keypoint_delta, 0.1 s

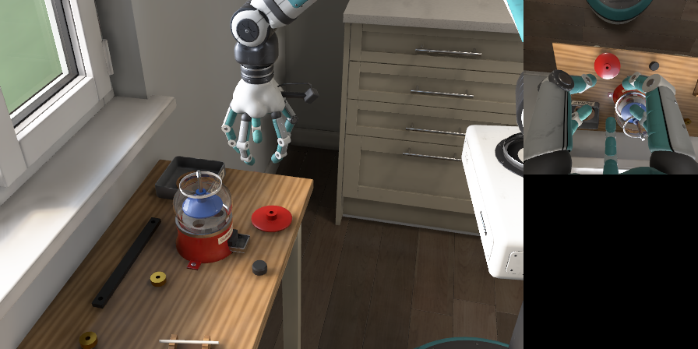R -24 607 963, 0 100 0, -90 0 -43, 69, tips 0 -48 147, 40 -13 147, 24 33 147, -23 32 147, -39 -13 147. Base. Camera 801, -2 57 82, 100 4 0

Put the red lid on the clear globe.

R511548505482500492519500510t500512500i488504500m493490500r507491500l512504500 B500500500
